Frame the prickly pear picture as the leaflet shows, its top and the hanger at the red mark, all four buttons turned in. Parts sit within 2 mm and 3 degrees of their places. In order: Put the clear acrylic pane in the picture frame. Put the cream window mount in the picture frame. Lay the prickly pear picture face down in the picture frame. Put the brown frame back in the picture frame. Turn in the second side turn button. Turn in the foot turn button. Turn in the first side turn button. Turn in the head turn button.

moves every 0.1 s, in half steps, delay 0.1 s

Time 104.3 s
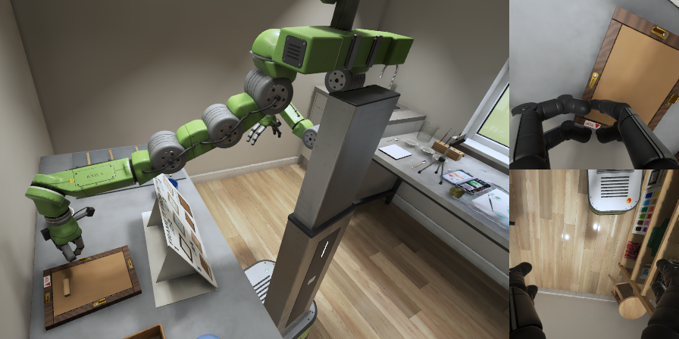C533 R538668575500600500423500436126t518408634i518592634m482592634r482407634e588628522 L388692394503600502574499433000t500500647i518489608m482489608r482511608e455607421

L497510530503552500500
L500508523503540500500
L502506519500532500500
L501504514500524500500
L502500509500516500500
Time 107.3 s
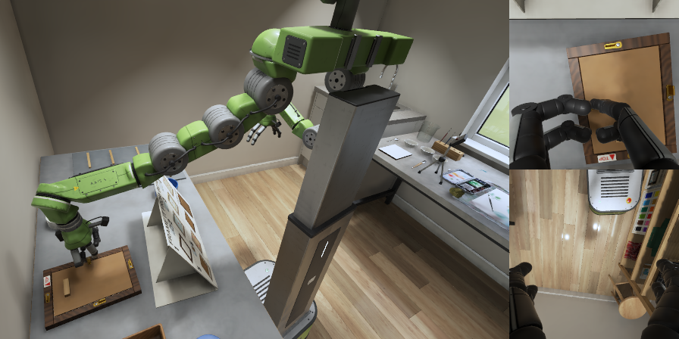C533 R538668575500600500423500436126t518408634i518592634m482592634r482407634e588628522 L404695396523597510537501407000t500500647i518489608m482489608r482511608e456608420

L593502523519500465500e510506493
L589502521519498468500e507502490
L579502518517498472500
L561508514511500482500
L543518510506500491500
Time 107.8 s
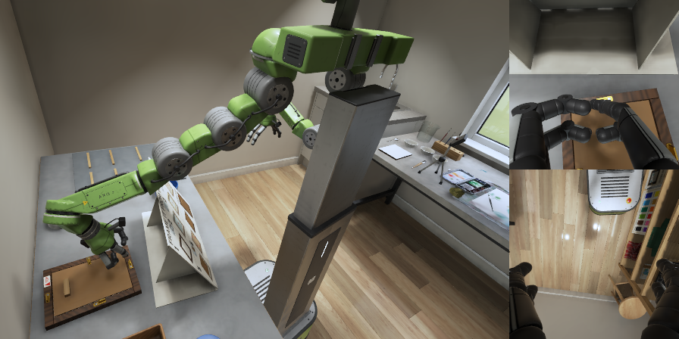C533 R538668575500600500423500436126t518408634i518592634m482592634r482407634e588628522 L425696401546585524539505408000t500500647i518489608m482489608r482511608e459611418

L525524503502500499500
L507524500499500506500
L492514496496500508500
L485504494494500509500
L480496490494500509500
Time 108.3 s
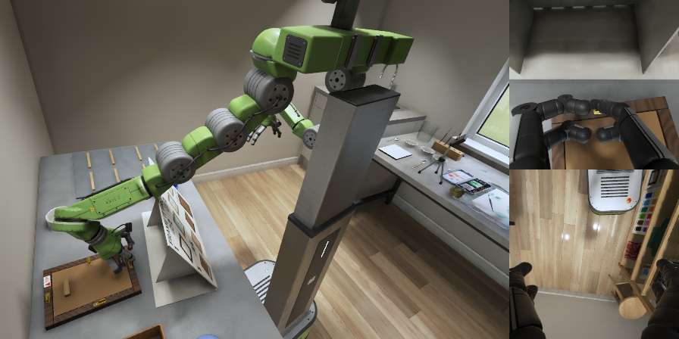C533 R538668575500600500423500436126t518408634i518592634m482592634r482407634e588628522 L428701401545586524539505408000t500500647i518489608m482489608r482511608e461614419

L482496486496500511500
L484496479496500511500
L492498476497500510500
L497498480
L499496486500500503500
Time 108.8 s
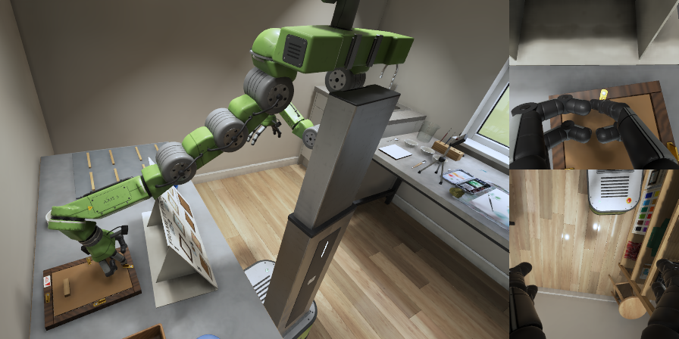C533 R538668576500600500423500436126t518408634i518592634m482592634r482407634e588628522 L423701397538590521538505408000t500499647i518489608m482489608r482511608e462614418

L499484496502500499500t500501500
L500472500502500496500
L499466486502500499500
L505470466502498503500
L507480440500498510500
